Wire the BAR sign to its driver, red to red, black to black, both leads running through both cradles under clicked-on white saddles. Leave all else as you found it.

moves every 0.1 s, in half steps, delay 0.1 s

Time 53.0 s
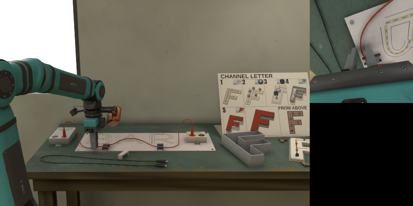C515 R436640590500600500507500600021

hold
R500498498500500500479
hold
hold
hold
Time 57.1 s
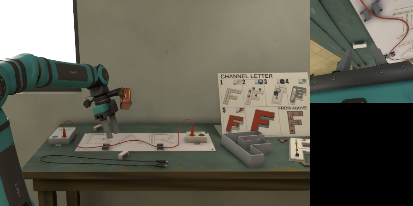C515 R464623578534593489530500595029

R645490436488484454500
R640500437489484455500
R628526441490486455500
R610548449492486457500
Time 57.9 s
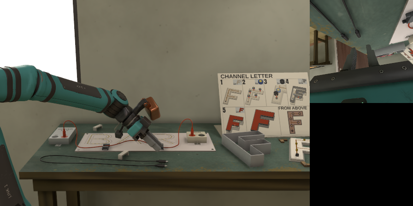C515 R504631561573567489514500599026

hold
hold
R500506500
R500514500
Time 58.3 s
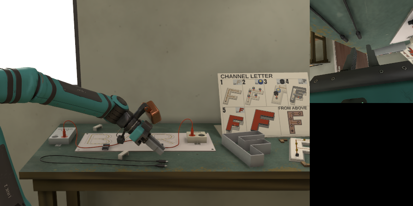C515 R504632560575565489514500599026

R500526500
R500532500502498501500
R499534497
R499530497
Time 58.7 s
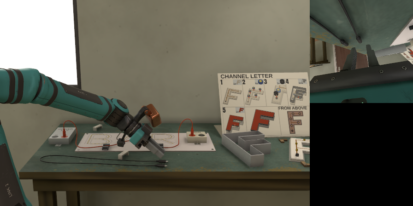C515 R504637561575566490513500599026

R499520497
R498512499
hold
hold
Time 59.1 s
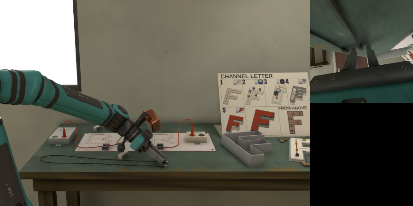C515 R504640560575566491513500599026

hold
R501498498500500500474
hold
hold
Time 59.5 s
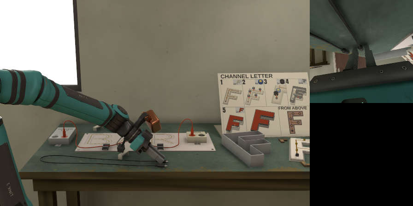C515 R504641561575566491513500599011

hold
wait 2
R499488497499490504500
R498478499501478510500
R498466499501462517500
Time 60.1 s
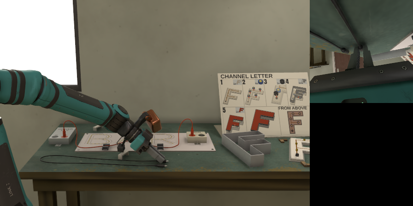C515 R505639561573568494508501600011

R497460500501454520500
R496454502500448523500
R488454508497444524500
R479456513493442524500
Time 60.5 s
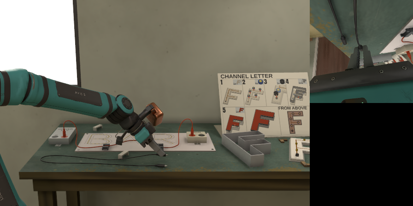C515 R504632561562577514478500597011

R469458519491438524500
R452462529488432527500
R433466540483424528500
R418470551477416529500
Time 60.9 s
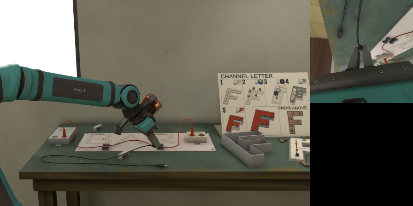C515 R496626566541587528441501581011

R409470555473410528500
R403470556468408524500
R403470556464408522500
R402470555460408517500
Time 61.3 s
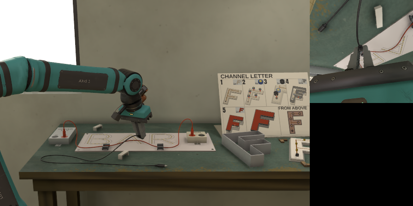C515 R480620576512596526407502538011

R402470554459408511500
R402470554458410504500
R402472553458410499500
R401472552461410492500
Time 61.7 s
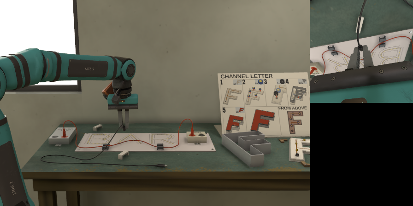C515 R463615586500600504402501483011

R402472548462408488500
R399478539464408481500
R397488529466410476500
R395500517472412471500
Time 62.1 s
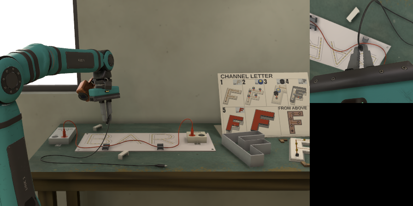C515 R445612594515598485426501432011

R395508507476416468500
R397512499482418469500
R398514497487418467500
R399514496490418467500
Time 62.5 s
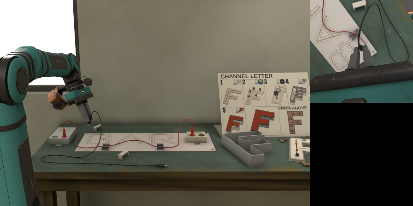C515 R427614595541590487470500405011

R400514499495420466500
R400516500499424467500
R405518509503434472500
R410520516504448479500
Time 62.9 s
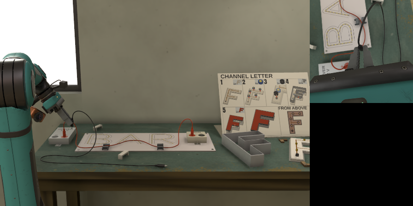C515 R409617595560579510517500401011

R419524529503468488500
R427526538502484495500
R431528546
R433528546
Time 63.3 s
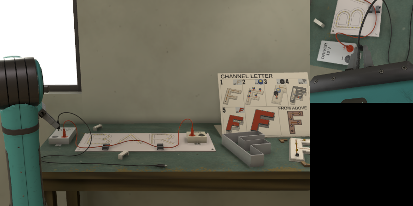C515 R395621602563575521531500405011

R436526543
R443522538
R455516530
R471510520
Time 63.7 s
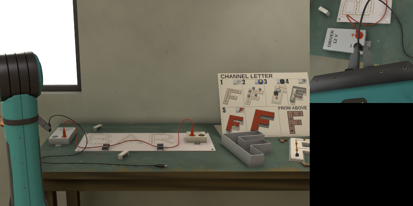C515 R385626609563575520531500405011

R484504510
hold
hold
hold
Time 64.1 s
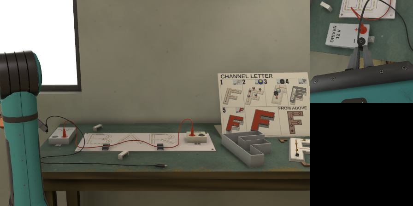C515 R383627610563575521531500405011

hold
hold
R504498499
R506498498
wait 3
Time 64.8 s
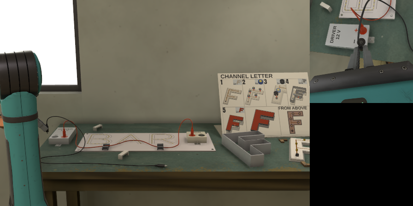C515 R383627610563575521531500405011

R504498501
R511498503
R521502506
R530504509
R530506509
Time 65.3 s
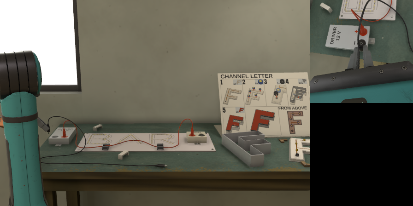C515 R385627611563575521531500405011

R528506508
R518508504
R511510501
R504512501
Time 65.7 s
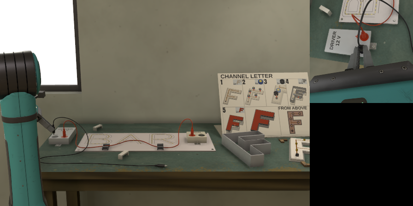C515 R390629613563575521531500405011

R502514499
R501516497
R501518497
R499520498
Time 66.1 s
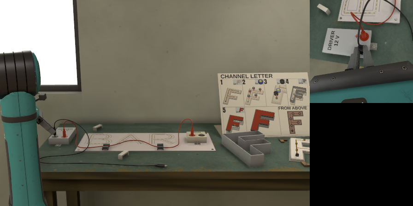C515 R390631613563575521531500405011

R499522498
R499522498
R501520497
hold
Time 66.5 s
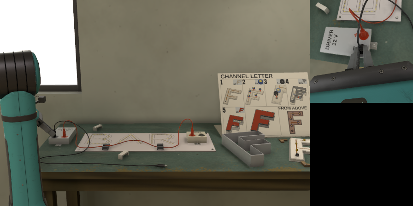C515 R390633613564574521531500405011

hold
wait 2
R499508498
R499504498
R499498498
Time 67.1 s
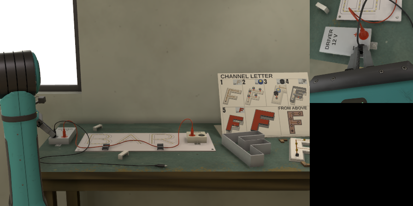C515 R390634613564574521531500405011

R499494498
hold
hold
R499496498500500500511
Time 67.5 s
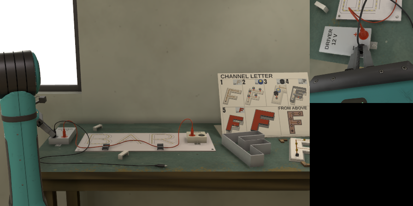C515 R390634613563575520531500405011

hold
R499498498
hold
hold
hold
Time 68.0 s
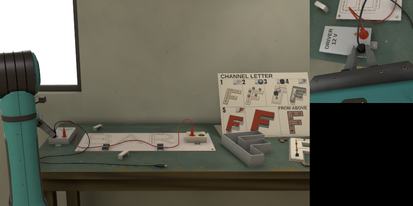C515 R390634613563575520531500405022

hold
R496488495
R489476491
R480460477
R479450463501502502500
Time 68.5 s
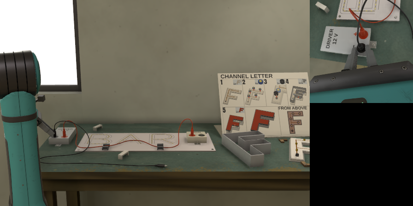C515 R388630612563575520531500405022

R498450437501506502500
R525458420501510502500
R568472415499512503500
R603482420499514503500
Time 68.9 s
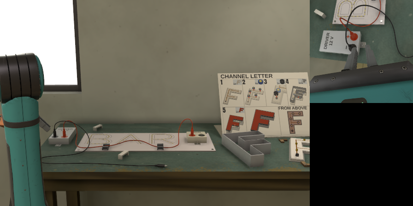C515 R391623599563576518527500404022

R629490429500514504500
R639492433500516504504
R645494437499514503500
R645494438499514503500
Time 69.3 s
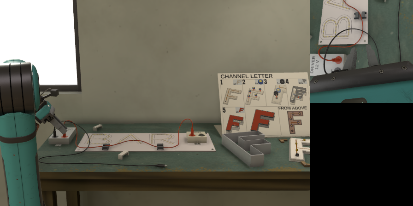C515 R415622587562578512518500402026

R643496438499514503500
R639494439499514503500
R634494441501514502500
R631492444501514502500
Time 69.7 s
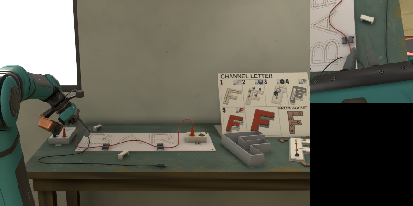C515 R440621577561579506510500401026

R628494446500514500500
R624494447500512500500
R623494448500512500500
R621494448501512502500
